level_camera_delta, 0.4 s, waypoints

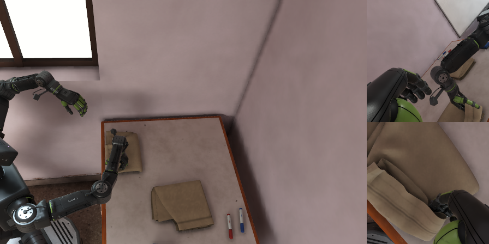R -196 1615 978, -55 79 -26, 72 61 34, 75, tips 15 1 125, 21 91 125, 4 92 125, -12 92 121, -28 92 108. L -379 1292 1064, 32 94 -13, -88 35 33, 55, tips 15 -12 125, 21 -81 126, 4 -82 125, -12 -82 122, -28 -84 109. Base. Camera 1673, 10 77 63, 99 -13 0

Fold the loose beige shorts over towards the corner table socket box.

R498501501501499498487t500506500i500491500m500492500r500492500l501491501 L500500500500500500499t500501500i500500500m500501500l500500500 B500500500
